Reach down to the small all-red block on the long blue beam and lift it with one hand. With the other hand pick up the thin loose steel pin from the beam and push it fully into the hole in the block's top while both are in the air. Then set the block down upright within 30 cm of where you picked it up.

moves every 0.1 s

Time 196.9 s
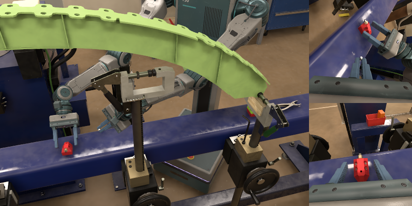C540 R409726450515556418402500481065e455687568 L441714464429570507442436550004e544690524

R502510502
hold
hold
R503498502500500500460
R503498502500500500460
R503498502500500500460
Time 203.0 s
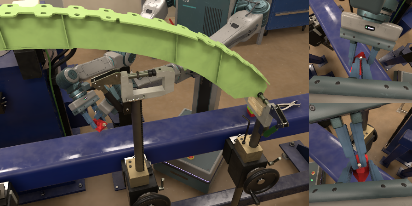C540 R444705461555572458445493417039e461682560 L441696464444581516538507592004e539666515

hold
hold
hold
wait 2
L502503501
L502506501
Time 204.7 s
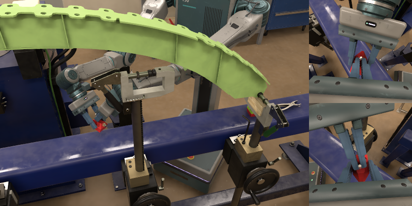C540 R444705461554572458445493417039e461682560 L441698463443581517538508592004e539666515

hold
L502498502
hold
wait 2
L502494502
L501490503
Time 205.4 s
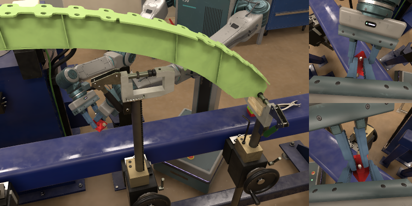C540 R444704461555572458445493417039e461682560 L441698463444581516538508592013e539667516

L501489503
L501493503
hold
hold
L502498501500500500487
hold
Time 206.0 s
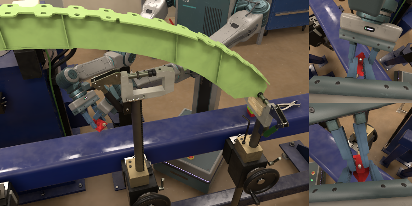C540 R444705461555572458445493417039e461682560 L441695464444581516538508592013e539666516

hold
hold
hold
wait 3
L503500501
L503502501
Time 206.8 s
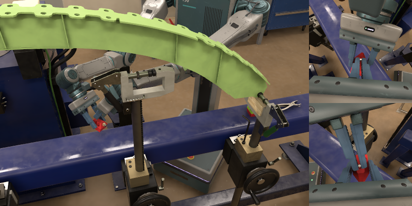C540 R443705461555572457445493417039e461682560 L441695464444581516538508592004e539665515

L502505501
L502506501
L502506501
hold
hold
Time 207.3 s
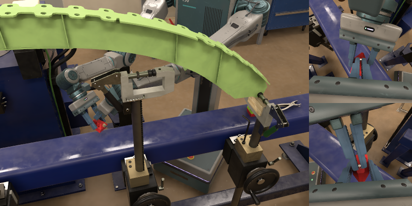C540 R443706461554573458445493417039e461682560 L441696464443581517538508592004e539666515

hold
L503499501
L503496501
L502494501
L502494502
hold
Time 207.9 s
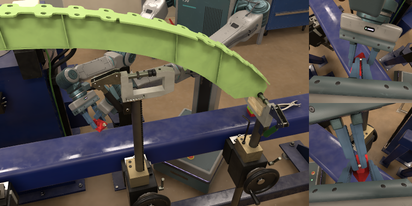C540 R444704461554572457445493417039e461682560 L441695464444581516538508592004e539665515

hold
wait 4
L503497502
hold
hold
hold
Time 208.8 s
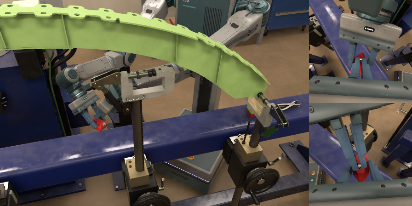C540 R444704461555572458445493417039e461682560 L441695464444581516538508592004e539666516

L503497502500500500513
hold
hold
hold
R501499500 L503497502
R498507498500501500500 L506488503501500500500
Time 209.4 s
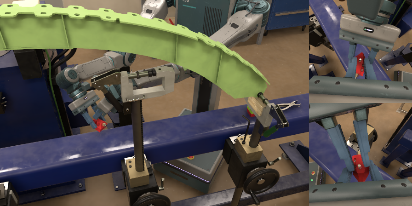C540 R443705461555572458445493417039e461682560 L441695464444581516538508592017e539666516

R493517496500502499500 L509478505
R485523494498507495500 L510476508
R477524494496512492500 L509479510
R471521496495517490500 L507485512
R469518498494519489500 L507488513500500501500
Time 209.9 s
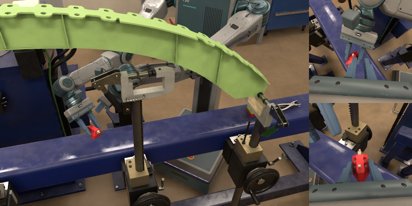C540 R438713459555568451438495422039e457680562 L444688466444581516538507592017e538669517

R470520499494519489500 L507488514
R474524500494518490500 L507487514
R482527501496513493500 L507484513
R491527502497508496500 L506484512500500499500
R497522501499504499500 L505488509
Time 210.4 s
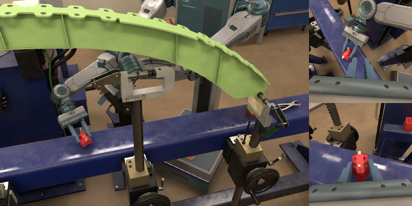C540 R426724458550556434420500440039e454683566 L446682472443581516537508592017e538674521

R501517502
R502509502
hold
L502498500
hold
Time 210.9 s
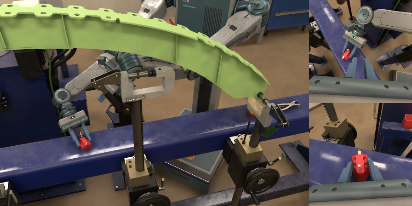C540 R426729458549556433419500441039e453682566 L446681473444581516538508592017e537674521

hold
hold
hold
L501499500
L501500499
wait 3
R503499502500500500526
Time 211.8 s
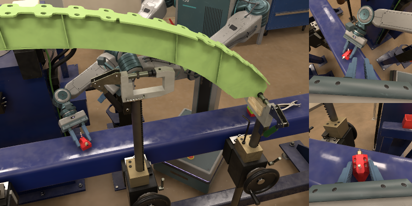C540 R426729458549556433419500441039e453682566 L446681473444581516538508592017e537673521

hold
hold
hold
hold
hold
R502496503
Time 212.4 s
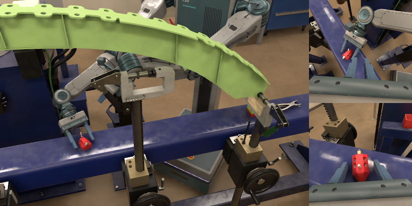C540 R426729458549556433419500441065e453681566 L446681473444581516538508592017e537673521

R499490507
R496483511501500501500 L502498501
R494475515504500504500
R493469514509500507500
R494468513512500509500
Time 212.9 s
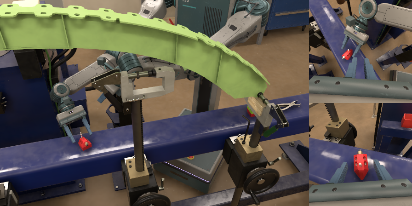C540 R423723461547560435419500441065e453687569 L446681473444581516538508592017e537673521

R496470509513500509500
R498476507511500508500
R499482505509500506500
R500489504
R501494502503500502500
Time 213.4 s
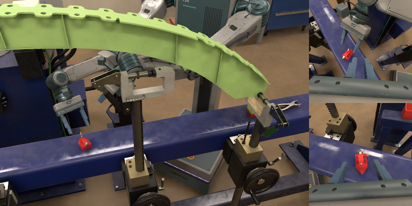C540 R421714464540573445419500441065e453683567 L446681473444581516538508592017e537673521

hold
R502497501
hold
hold
hold
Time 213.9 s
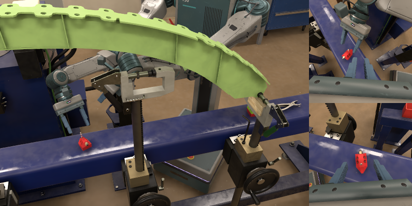C540 R421714464540574446419500441065e454683566 L446681473444581516538508592017e537673521

hold
hold
hold
hold
hold
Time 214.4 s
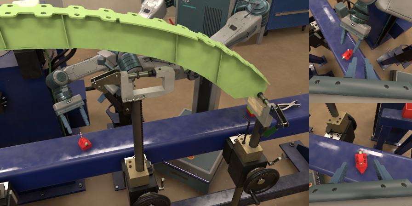C540 R421714464540574446419500441065e454683566 L446681473444581516538508592017e537673521

done
